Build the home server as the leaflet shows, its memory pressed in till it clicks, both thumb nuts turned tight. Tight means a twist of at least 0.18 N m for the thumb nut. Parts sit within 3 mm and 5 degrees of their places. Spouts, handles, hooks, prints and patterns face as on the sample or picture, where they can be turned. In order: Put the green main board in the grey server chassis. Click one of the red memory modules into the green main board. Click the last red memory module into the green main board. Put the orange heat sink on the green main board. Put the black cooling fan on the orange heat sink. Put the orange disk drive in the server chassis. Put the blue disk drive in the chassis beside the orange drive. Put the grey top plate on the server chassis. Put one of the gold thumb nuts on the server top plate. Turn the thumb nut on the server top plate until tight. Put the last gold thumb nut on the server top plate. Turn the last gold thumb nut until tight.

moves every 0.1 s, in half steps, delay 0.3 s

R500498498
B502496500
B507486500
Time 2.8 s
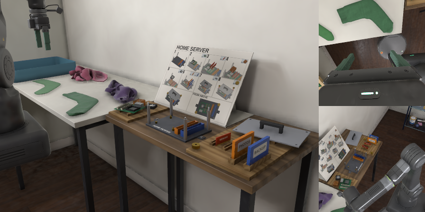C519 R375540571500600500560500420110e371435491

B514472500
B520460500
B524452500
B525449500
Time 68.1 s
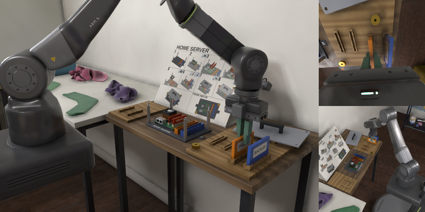C519 R560595445499600500567501425009e496469452

hold
hold
hold
R498478500
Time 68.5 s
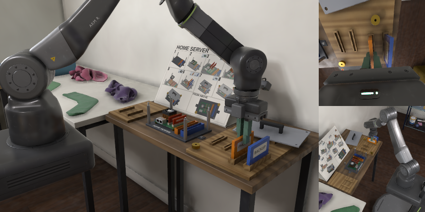C519 R560594445500600500567500425008e495469452

R496458504
R487450515
R476452531
R467450550
R454450567
R445454577
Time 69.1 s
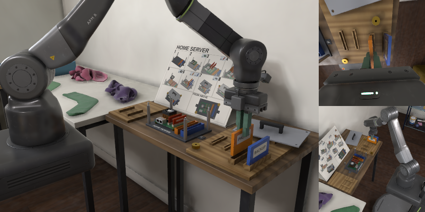C519 R558587447500600500567500425008e490463453

R443456583
R443458585
R441462585500502500500
R441468585
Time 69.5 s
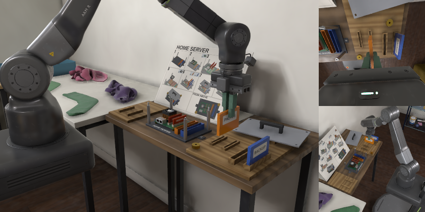C519 R548577462500600500567500425008e478454460

R441474585
R443490583
R447506575502500502500
R458526562
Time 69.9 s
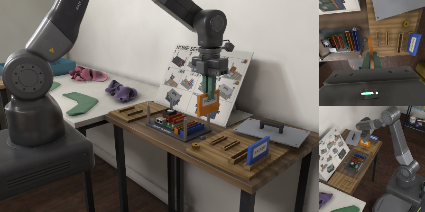C519 R536569481501600500566499425008e466448467

R467544546502502500500
R476560531
R485568519
R494560508
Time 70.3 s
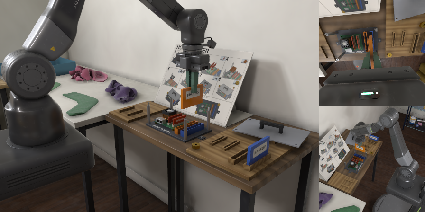C519 R526572496500600500566500425008e464449475

R496542502
R498520500
hold
hold
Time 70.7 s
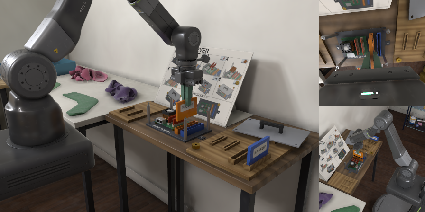C519 R523586500500600500565500424008e469455480

hold
hold
R498498498
R500498498
R500498498
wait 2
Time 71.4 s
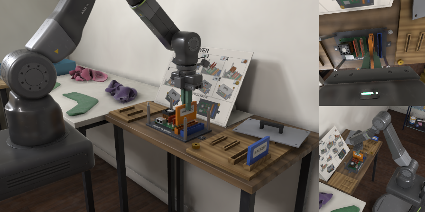C519 R523588500500600501565500424008e470455481

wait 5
R498504498
R498510498498498500500
R500510498
R500508500500500500500
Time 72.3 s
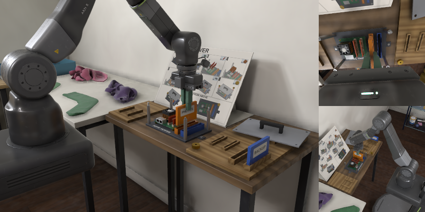C519 R523588500500600501565500424008e470456481

R498508500
R498512500
R498512498
R498512498
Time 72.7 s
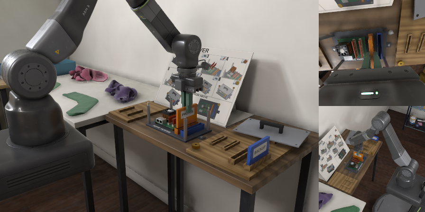C519 R523590500500600500566500425008e471457482

R498510498
R498512500
R498512500
R498512500
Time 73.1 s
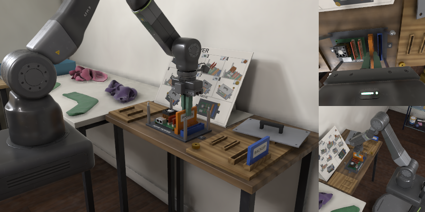C519 R523593499500600500566500424008e473459483

hold
hold
R498500498500500500511
hold
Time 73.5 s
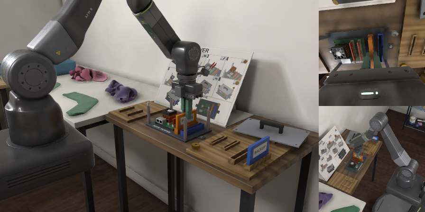C519 R523596500500600500566500425008e474460484

hold
hold
R500500500
hold
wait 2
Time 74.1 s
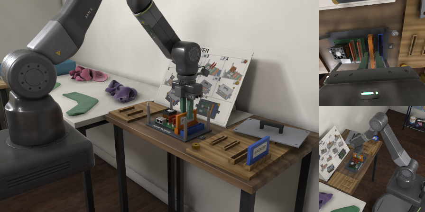C519 R523596499500600500566500424019e474460484

R498478498
R500456494
R507446484
R518450471
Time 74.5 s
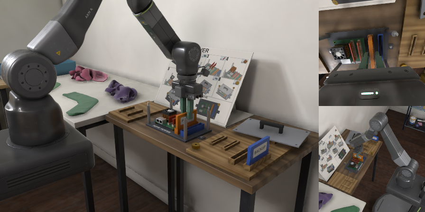C519 R523594500500600500566500425019e473459483

R533456452
R544464435
R551474423
R555482419
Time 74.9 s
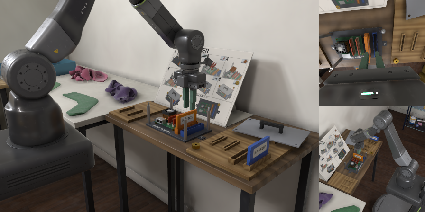C519 R528584493500600500566500425019e470454476

R557488417500498500500
R557492415
R557494415
R557498415
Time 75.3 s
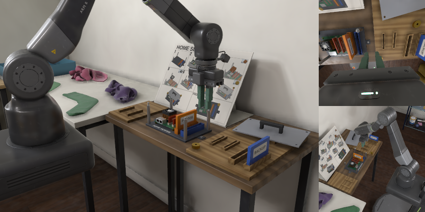C519 R540579476499600500566501425019e476454466

R557500415
R555502415
R555502417498498498500
R553506421
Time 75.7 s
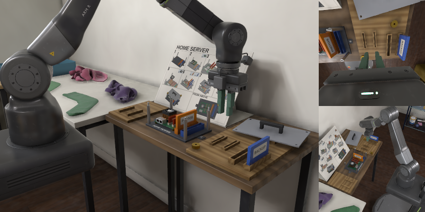C519 R553579458499600500566501425019e484458457

R544512433
R535516448
R522522467
R509524485
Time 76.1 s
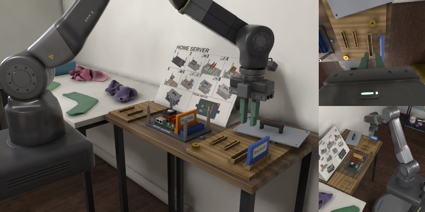C519 R565581440500600500567500426019e492465449

R500516494
hold
hold
R498498502
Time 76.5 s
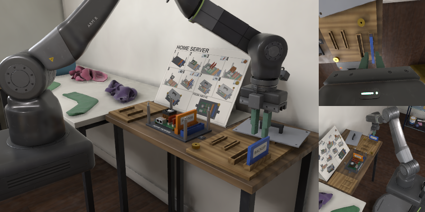C519 R568586436500600500567500426019e496469446

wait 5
R496498500
hold
hold
hold
R498510502
R498524502502500500500
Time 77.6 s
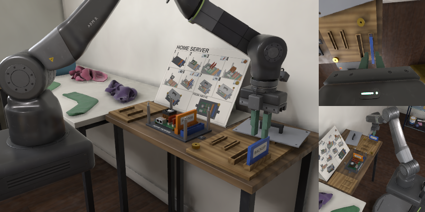C519 R568586436500600500567500426019e496469447

R498532502
R498530502500500500495
R498526502
R498518500
R498506500
